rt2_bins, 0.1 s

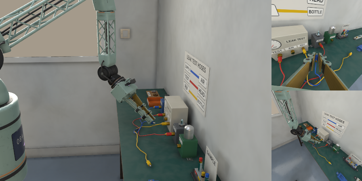R 714 280 95, 63 -42 -65, -55 -84 1, 14. Base. Camera 504 -1046 708, 10 94 -32, 100 -10 1

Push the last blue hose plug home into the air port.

0 132 140 128 128 128 147 255 128 128 128
